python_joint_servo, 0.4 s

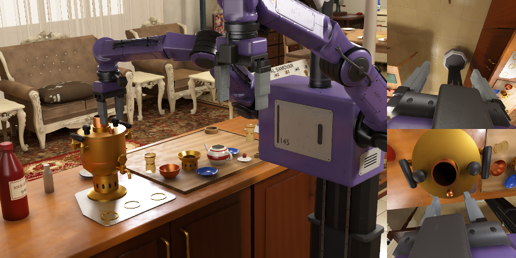R joints 134 -12 -72 93 78 -100 46, 417 -520 1207, 0 0 -100, -100 -8 0, 54. L joints 140 -3 20 25 55 -156 79, 561 169 1409, 0 0 -100, 0 -100 0, 94. Torso joints 827. Base. Camera 1361 911 1684, -64 -71 -29, -74 68 -3
right.servo_j([2.337, -0.217, -1.251, 1.620, 1.369, -1.749, 0.801])
right.gripper.move(0.054)
left.servo_j([2.447, -0.047, 0.342, 0.436, 0.965, -2.722, 1.373])
left.gripper.move(0.094)
torso.move(0.827)
base.move(0.000, 0.000, 0.000)

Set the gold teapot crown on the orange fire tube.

right.servo_j([2.374, -0.279, -1.382, 1.877, 1.339, -1.708, 0.693])
right.gripper.move(0.094)
left.servo_j([2.455, -0.045, 0.339, 0.451, 0.951, -2.702, 1.357])
